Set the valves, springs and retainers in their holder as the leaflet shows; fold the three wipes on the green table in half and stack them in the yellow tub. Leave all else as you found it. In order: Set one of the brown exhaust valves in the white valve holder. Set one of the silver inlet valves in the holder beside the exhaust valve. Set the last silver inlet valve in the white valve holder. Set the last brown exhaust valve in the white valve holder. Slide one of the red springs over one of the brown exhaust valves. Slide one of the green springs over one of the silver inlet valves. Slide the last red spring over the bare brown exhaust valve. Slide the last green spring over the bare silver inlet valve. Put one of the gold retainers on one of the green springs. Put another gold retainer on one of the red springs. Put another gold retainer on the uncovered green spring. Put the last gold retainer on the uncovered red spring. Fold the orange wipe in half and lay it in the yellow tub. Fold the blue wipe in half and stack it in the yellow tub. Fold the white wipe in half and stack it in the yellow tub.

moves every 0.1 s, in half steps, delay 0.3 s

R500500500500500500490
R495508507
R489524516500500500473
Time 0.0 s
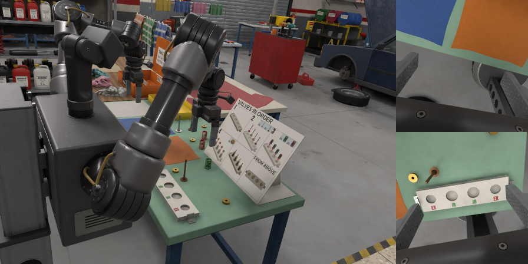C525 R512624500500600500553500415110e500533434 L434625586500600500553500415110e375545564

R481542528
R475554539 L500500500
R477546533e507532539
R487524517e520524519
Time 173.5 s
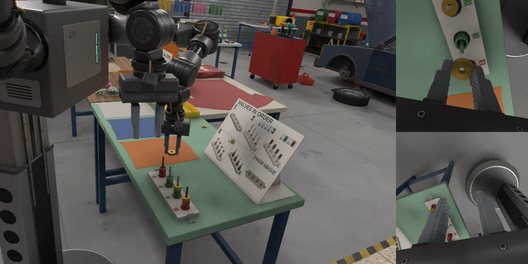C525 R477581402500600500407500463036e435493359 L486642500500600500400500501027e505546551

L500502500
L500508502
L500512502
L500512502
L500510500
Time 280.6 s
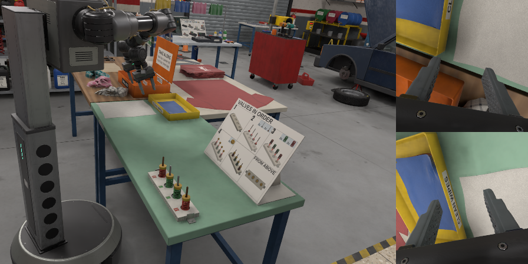C525 R436643674527595514416530454056e458545632 L412643718527595514416530454056e350545735

R435500498488500523500 L435502498488500523500
R443500498489500520500 L443502498489500520500
R457502498493500516500 L457502498491500516500
R471502497496500511500 L471500499494500511500
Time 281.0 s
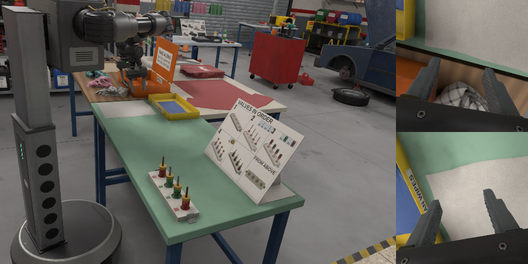C525 R422644673511599505413512453056e455547633 L398644717510599506413512453056e345542736

R486500499 L486500499e498490500
R496498499498500502500 Le506492497
hold
R502500500
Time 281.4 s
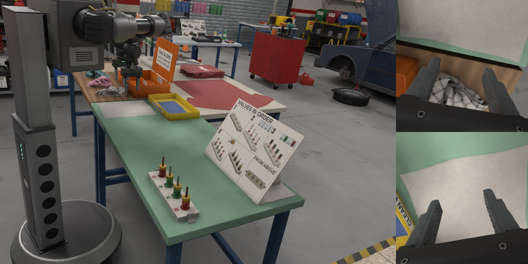C525 R414644673500600500412500453056e453549634 L390644717500600500412500453056e343542737

hold
R500504500 L500502500
R500508498 L500506500
R502510498 L500510500
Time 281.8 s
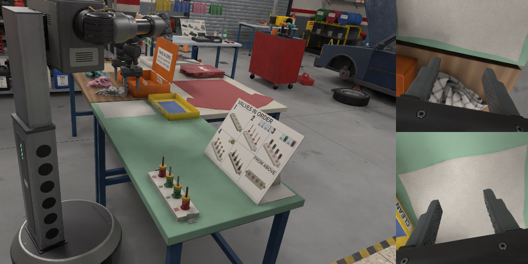C525 R414644673500600500412500453056e453550634 L390644717500600500412500453056e343541737

R502512498 L500512498
R502512500 L500512498
R500512500 L502512498
R500512498 L502512498
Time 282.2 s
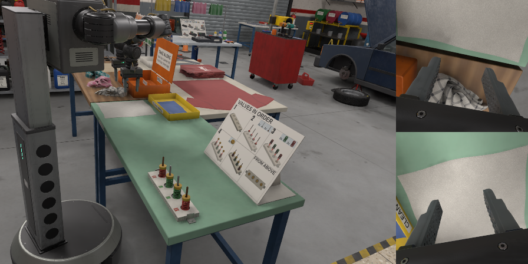C525 R414646672500600500412500453056e453551634 L390645717500600500412500453056e343542737

R500512498 L500512498
R500510498 L500512500
R500510500 L500512500
R500512498 L502512498
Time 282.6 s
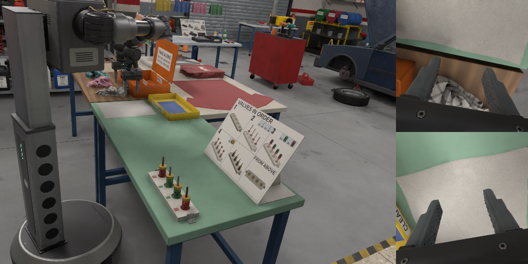C525 R414648672500600500412500453056e453553634 L390648716500600500412500453056e344544736

R500512498 L502512498
R500512498 L500510498
R502512498 L500510498
R502512498 L500512498
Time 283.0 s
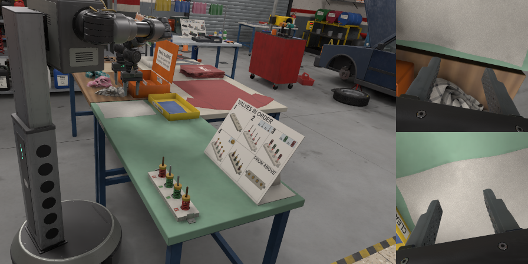C525 R414651672500600500412500453056e453554634 L390651716500600500412500453056e344545736

R502512500 L500512500
R500512500 L500512500
R500512498 L502512498
R500512498 L502512498
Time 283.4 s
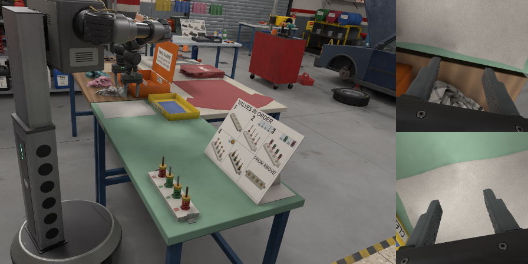C525 R414653672500600500412500453056e453556634 L390653716500600500412500453056e345547736

R500512498 L500510498
R500510500 L500512500
R500510500 L500512500
R500512500 L500512498
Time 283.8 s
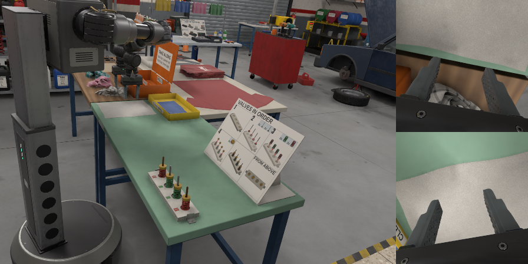C525 R414656672500600500412500453056e452558634 L390656716500600500412500453056e346549736

R500512498 L500512498
R500512498 L500512500
R502512498 L500510500
R502512498 L500510498
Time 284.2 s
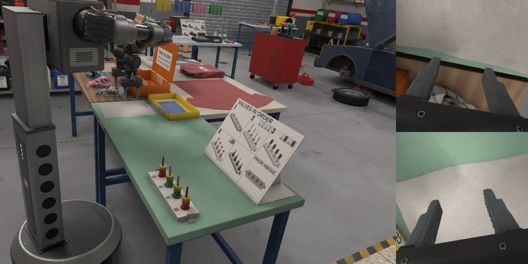C525 R414658672500600500412500453056e452560634 L390658716500600500412500453056e346551736

R500512500 L500512498
R500512500 L502512500
R500510500 L502512500
R500510500 L500512500
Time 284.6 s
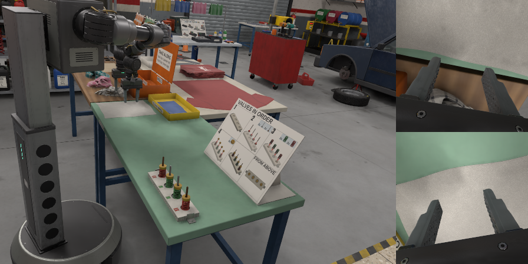C525 R414661671500600500412500453056e452561634 L390660716500600500412500453056e346553736

R500512500 L500512498
R500512498 L500512498
R500512498 L500512498
R500512500 L500510500e500516498
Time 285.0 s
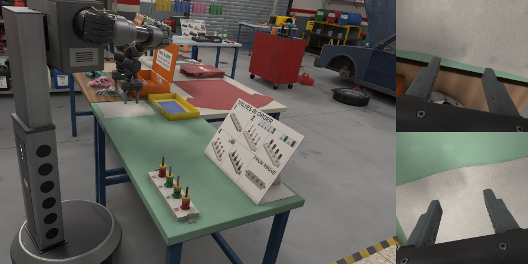C525 R414663671500600500412500453056e451563634 L390663716500600500412500453056e347555736

R500512500 L500510500e498518498
R500512500 L500512500e498518498
R500512498 L500512500e500518498
R500510500 L500512500
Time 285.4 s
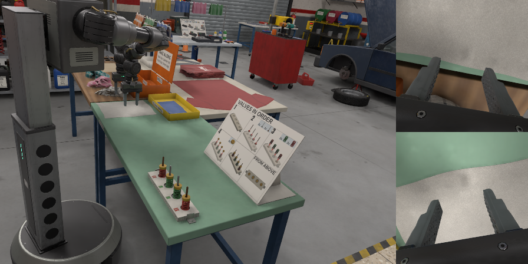C525 R414666671500600500412500453056e451565634 L391665716500600500412500453056e347557735

R500510500 L500512500
R500512500 L500510500
R500512500e499518496 L500510500
R500512500e501520494 L500512498
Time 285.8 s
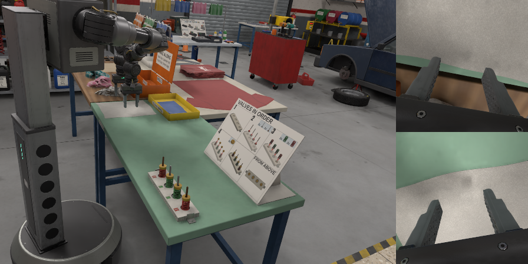C525 R414668671500600500412500453056e450567634 L390668716500600500412500453056e346560735

R500512498e499518496 L502512498
R502512498e499514496 L500512498
R502512498 L500512500
R500512500 L500512500
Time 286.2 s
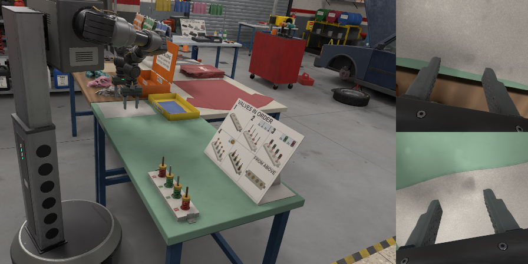C525 R414671671500600500412500453056e450570633 L390670716500600500412500453056e347562735

R500512500 L500512500
R500510500 L500512500
R500512500 L500512500
R500512500 L500510500
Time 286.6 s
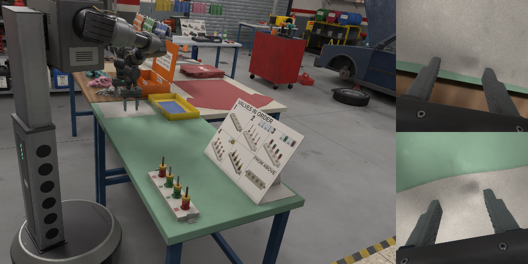C525 R414673671500600500412500453056e449572633 L391673716500600500412500453056e347564734

R500512500 L500510500
R500510500 L500512500
R500512500e497518496 L500512500
R500512500e499520494 L500512500
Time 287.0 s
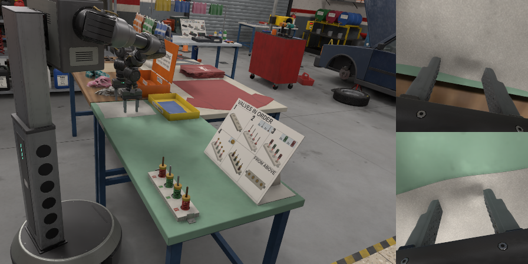C525 R414676671500600500412500453056e449574633 L391675716500600500412500453056e347566734

R500512498e499518494 L500512500
R500510498e497516496 L500510498
R500506500 L500506498
R500502500
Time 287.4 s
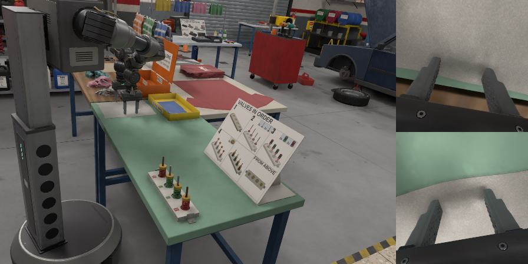C525 R414678671500600500412500453056e448577632 L391678716500600500412500453056e348568733

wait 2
L500500500
R500502500 L500502500
R500506500 L500506500
L500506500
R500506500 L500506500
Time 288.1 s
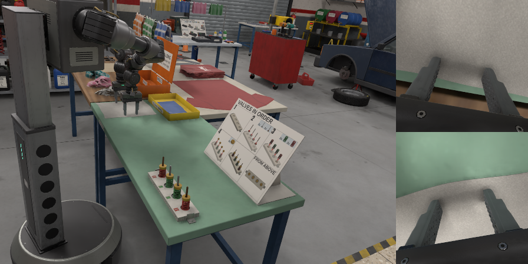C525 R414680671500600500412500453056e448579631 L391679716500600500412500453056e348569733

L500506500
hold
L500508500
R500506500500500500492 L500506500500500500491
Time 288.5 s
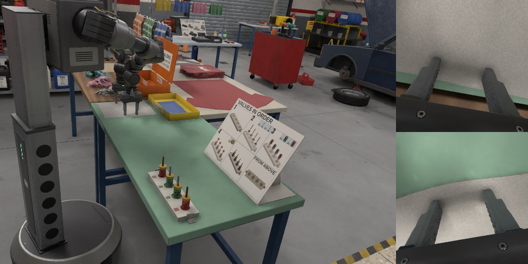C525 R414680671500600500412500453056e447579631 L391680716500600500412500453056e348569733

hold
R500504500500500500492
hold
R502506500
hold
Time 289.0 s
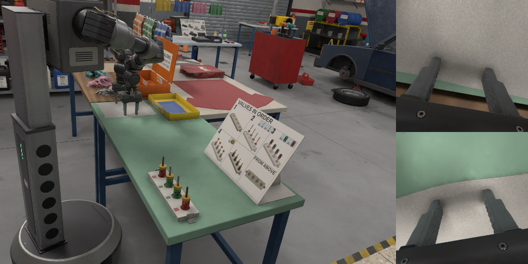C525 R414680671500600500412500453049e447580631 L391680715500600500412500453051e348570733

R502506500500500500490 L500506500500500500492
hold
R502504500
hold
R502506502500500500492 L500506500498500500490
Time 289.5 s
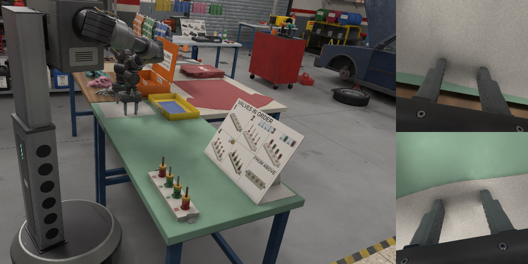C525 R414680671500600500412500452047e447580631 L390680715500600500412500453041e348570733

hold
hold
hold
R502506500500500500491 L500506500500500500492
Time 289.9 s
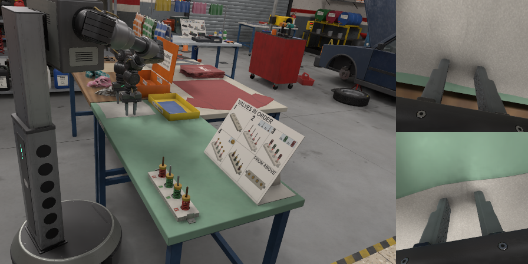C525 R414680671500600500412500452032e447580631 L391680715500600500412500453032e349570733

hold
hold
hold
R502504502500500500491 L500506500500500500490
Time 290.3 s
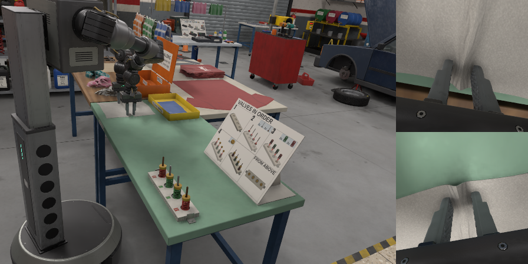C525 R414680671500600500412500452024e447580631 L391680715500600500412500453025e348570733

R502506502 L500506500500500500490
hold
hold
R502506500500500500493 L500506500498500500494
hold
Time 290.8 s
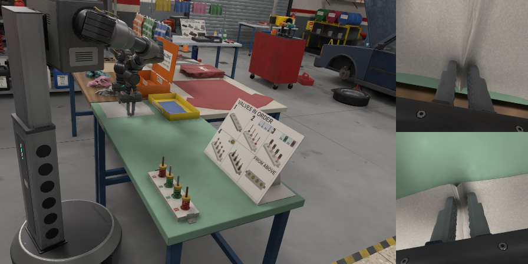C525 R414680671500600500412499452016e447580631 L391680715500600501412500453015e349570733

hold
R502504500
R502506500500500498495 L498506500500500500495
L498506500500500500495
hold
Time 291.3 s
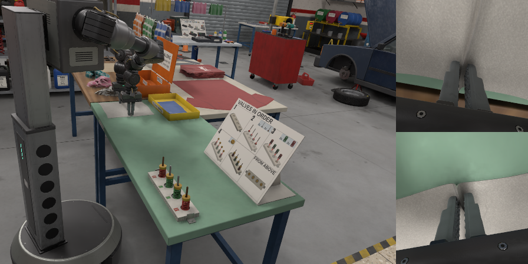C525 R414680671500600500412500452008e448580631 L391680715500600500412500453009e348570733

hold
hold
R502504500500500500490
L498508500
R502506500
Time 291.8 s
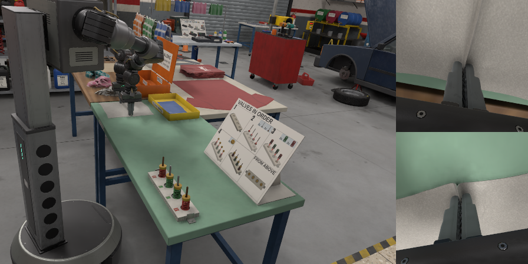C525 R414680671500600500412500452003e447580631 L391680715500600500412500453003e348570733

L498506500
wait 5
L498508500
hold
L498506500
hold
hold
hold
L498508500
hold
L498506500
hold
hold
hold
hold
L498508500
hold
hold
L498506500
hold
hold
hold
R502504500
L498508500
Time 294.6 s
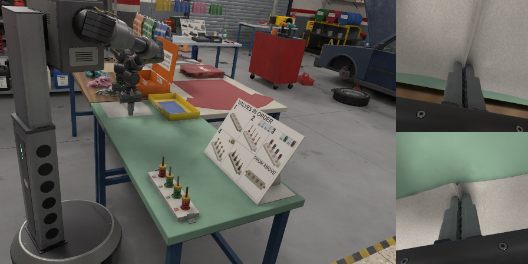C525 R414680671500600500412500452003e447580631 L391680715500600500412500453003e348570733

R502506500
L498506500
hold
hold
hold
L498508500
hold
L498506500
hold
hold
hold
L498508500
hold
L498506500
hold
hold
L498508500
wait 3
R502502500 L498502500
R502498500 L498498500
R502492500 L498492500
R502486500 L498486500
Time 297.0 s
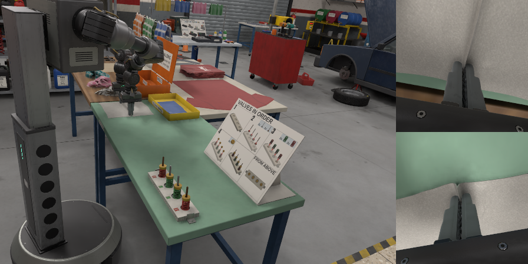C525 R414680671500600500412500452003e447580631 L391680715500600500412500453003e348570733

R500482500 L500482500
R500480500 L500480500
R500478500 L500478500
R502478500 L500478500
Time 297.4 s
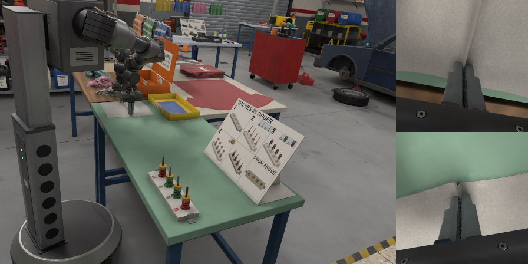C525 R414679671500600500412500452003e448579631 L390679716500600500412500453003e348569733

R500478498 L500476500
R500474498 L500472500
R500464500 L500464498
R502454500 L500456498
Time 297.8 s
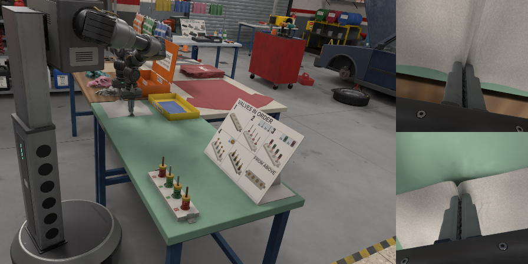C525 R414674671500600500412500452003e449576632 L390675715500600500412500453003e347566734

R500450500 L500452500
R500450500 L500452500
R500452498 L500450500e499458504
R500452498 L500450500e495458505
